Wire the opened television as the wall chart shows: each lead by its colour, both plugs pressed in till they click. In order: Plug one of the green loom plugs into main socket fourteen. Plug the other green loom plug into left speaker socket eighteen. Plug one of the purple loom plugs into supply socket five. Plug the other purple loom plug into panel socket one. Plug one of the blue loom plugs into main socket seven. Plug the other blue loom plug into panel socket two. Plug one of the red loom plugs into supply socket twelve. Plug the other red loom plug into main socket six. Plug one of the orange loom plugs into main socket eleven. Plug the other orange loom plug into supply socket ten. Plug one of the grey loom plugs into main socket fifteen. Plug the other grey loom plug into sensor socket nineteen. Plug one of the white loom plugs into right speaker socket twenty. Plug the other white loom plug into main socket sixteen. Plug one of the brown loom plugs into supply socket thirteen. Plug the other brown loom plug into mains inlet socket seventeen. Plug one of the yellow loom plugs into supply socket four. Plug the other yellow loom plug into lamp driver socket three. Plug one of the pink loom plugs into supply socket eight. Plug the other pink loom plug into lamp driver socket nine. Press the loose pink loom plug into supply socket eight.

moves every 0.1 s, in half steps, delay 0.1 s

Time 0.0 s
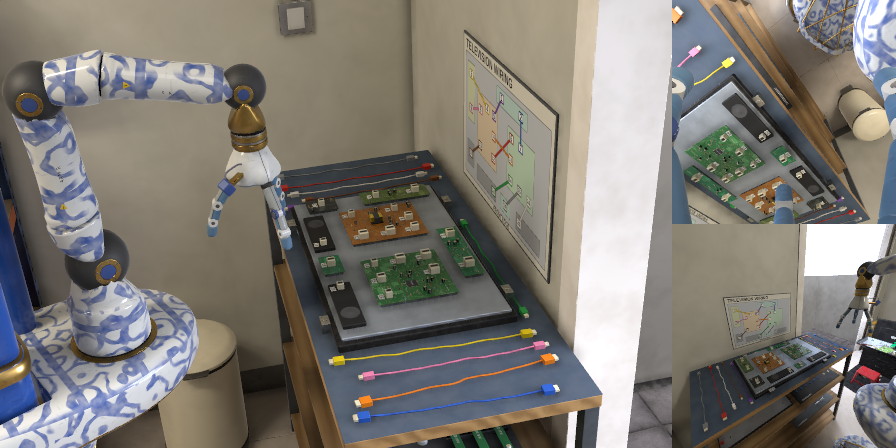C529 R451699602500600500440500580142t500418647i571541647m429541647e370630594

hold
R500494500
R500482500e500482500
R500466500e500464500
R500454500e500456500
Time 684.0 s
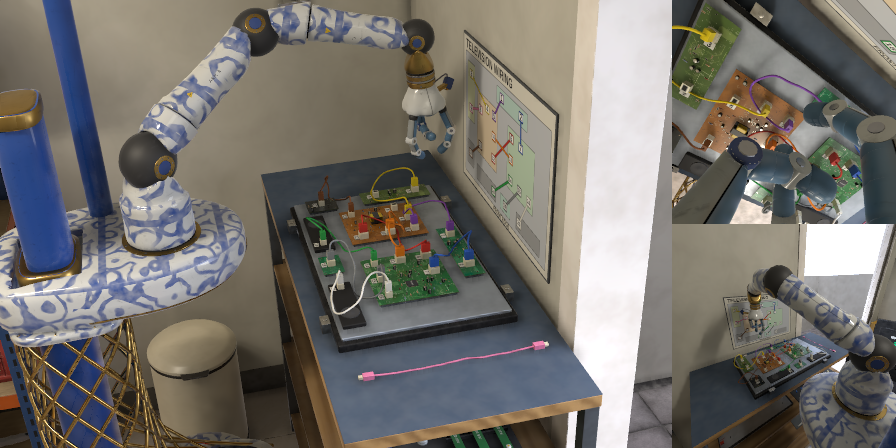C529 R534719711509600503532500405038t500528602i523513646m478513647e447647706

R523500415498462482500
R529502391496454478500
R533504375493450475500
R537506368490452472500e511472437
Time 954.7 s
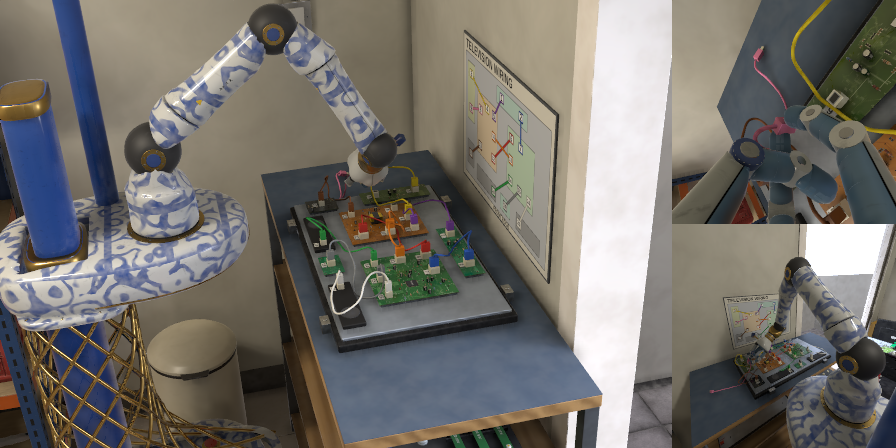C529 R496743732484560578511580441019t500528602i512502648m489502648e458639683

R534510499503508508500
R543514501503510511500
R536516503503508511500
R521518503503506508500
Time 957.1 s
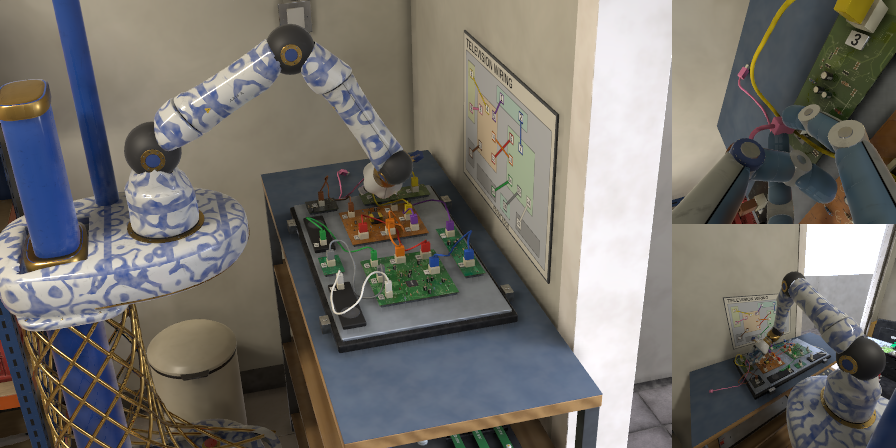C529 R504750734485558580498581441018t500528602i512500648m489501648e465648684

R499500504470496494500
R497500506461496492500
R499498507454496491500
R499498507450494489500
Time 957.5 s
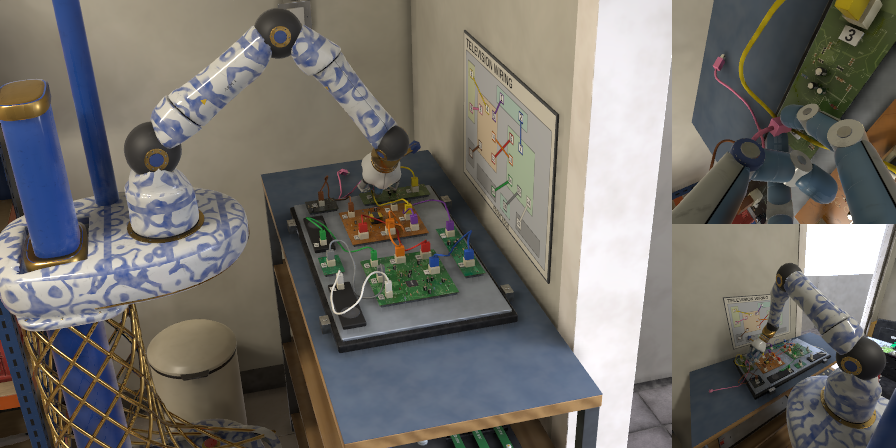C529 R504751734487578561504562422018t500528602i512499647m489500648e457641694

R499500507449494488500
R498502509447496490500
R499502510449496488500
R499504510450494489500
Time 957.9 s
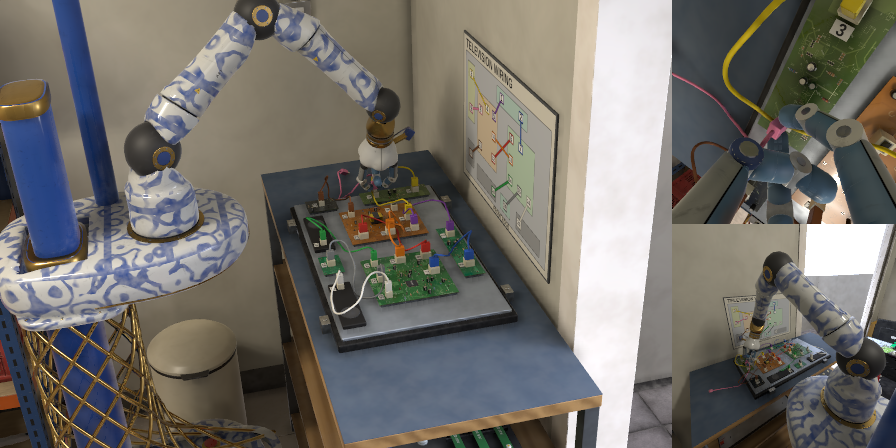C529 R503751735491594533511533406018t500528602i512497647m489500648e449638705

R499504507454496491500
R499504507457496491500t500500498
R499506504466496493500i488502496m513500495
R500506503480498495500m513499495
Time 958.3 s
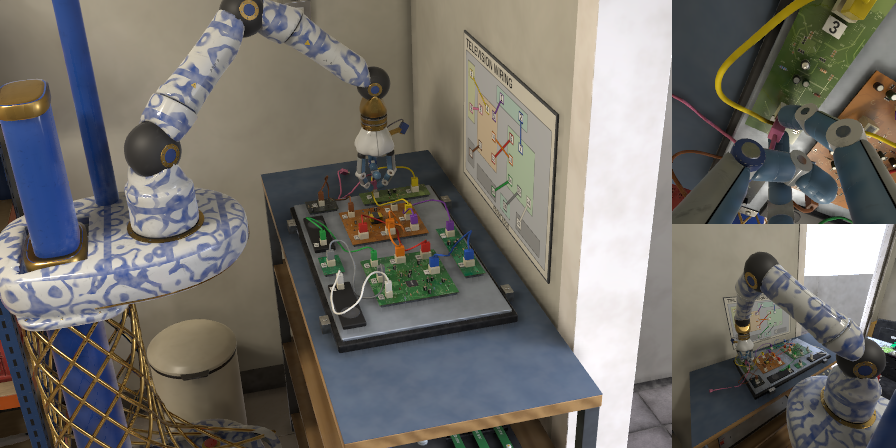C529 R503751736498600502516502401018t500528602i511497646m489501648e440641721

R499506499496500499500i488503497
R500504497509502502500
hold
hold
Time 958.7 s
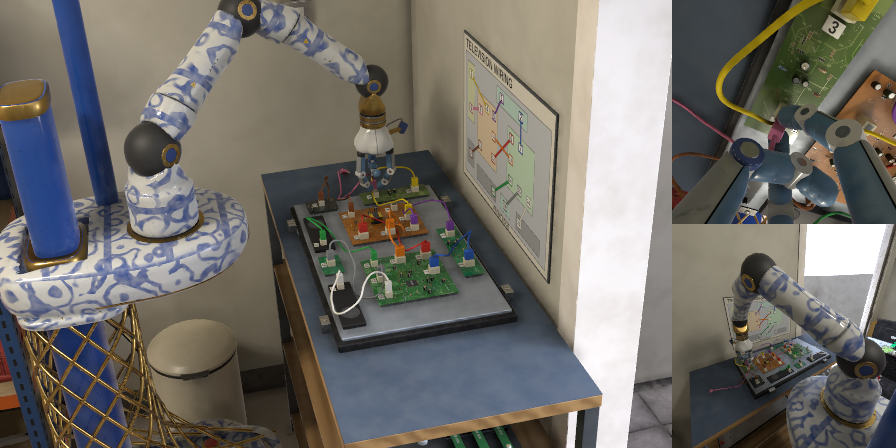C529 R504751735498600501515501401018t500528600i511497647m489501648e439642723

hold
Rt500490521
Rt500489523
Rt500490517
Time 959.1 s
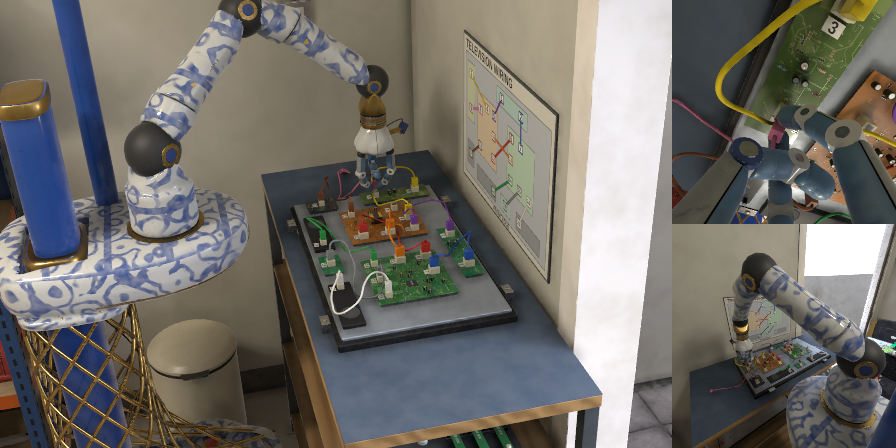C529 R503751736498600501515501401016t500525610i511497647m488501648e439642722

hold
Rt500498502
R500506497500500500500
hold
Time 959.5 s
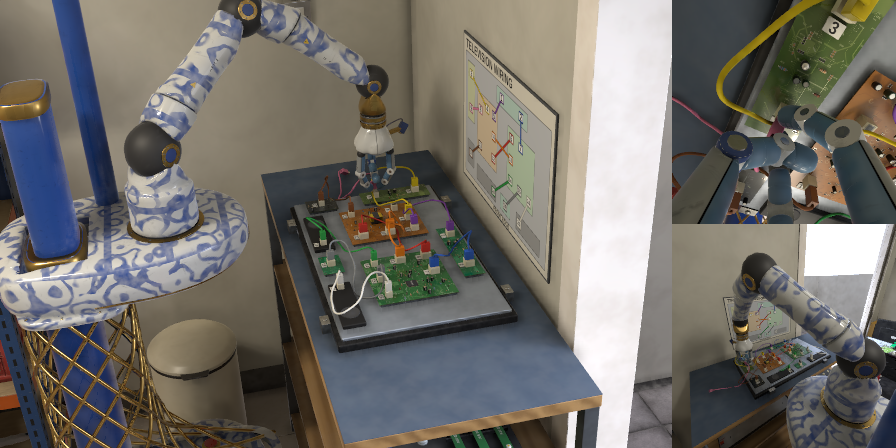C529 R503751736498600501515501401011t500518621i511497647m488501648e439642722

hold
hold
hold
R501508496510508507500
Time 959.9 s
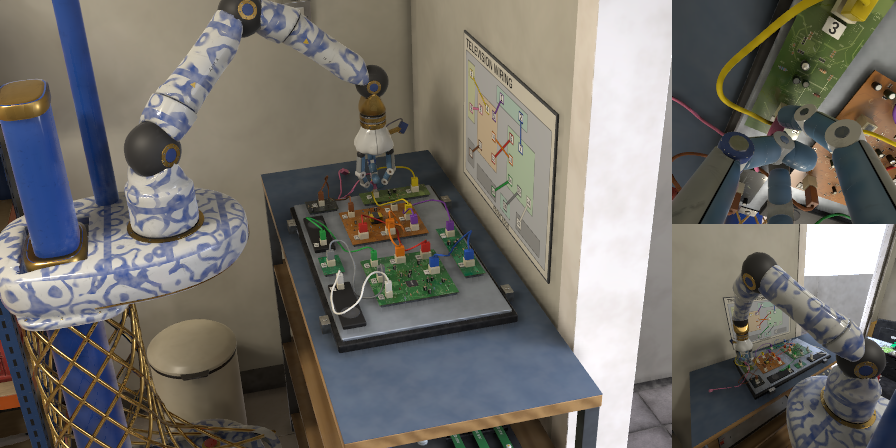C529 R503751736498600501515501401011t500518622i511497647m488501648e439642722

R502510491519516512500
R502510491516516512500
R501512496507514510500
R501512499503508506500
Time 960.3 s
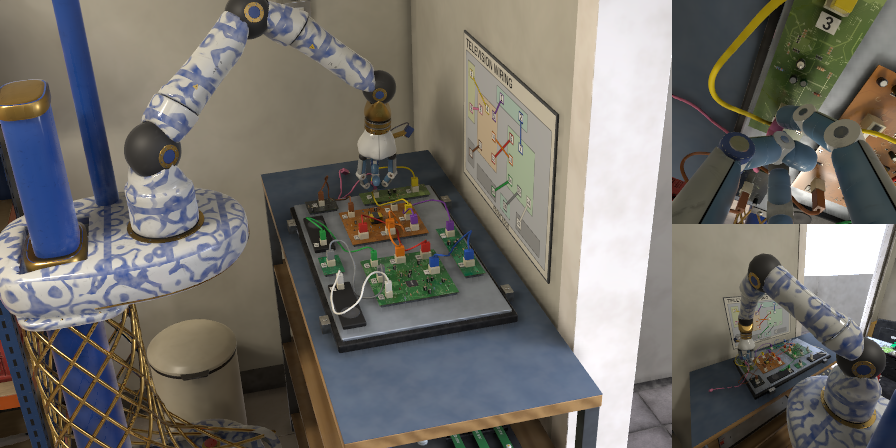C529 R504752735492599512505512401011t500518622i510496646m488501648e443641718

R500514500502502504500
R500514500500494503500
R500514500499488504500
R500514500500490503500
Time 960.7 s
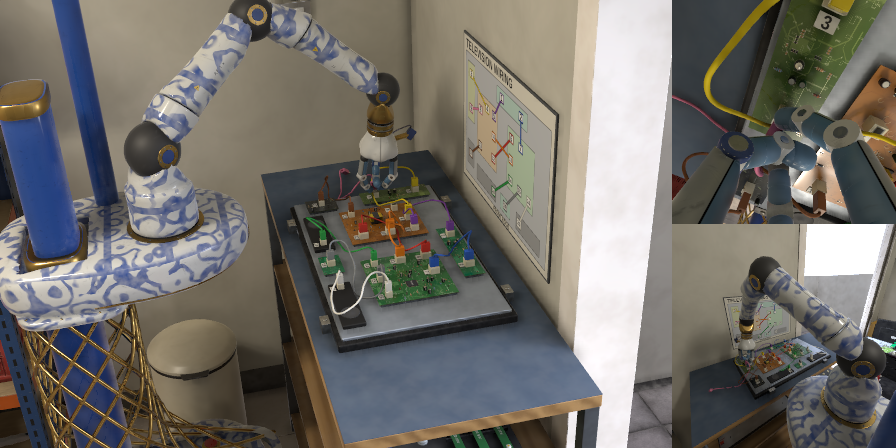C529 R504752735490599513505513401011t500518622i509495645m487501649e445643717

R499514501500498500500
R496514502500506494500t500499497
R494514500501512490500t500496499
R494514500t500495500
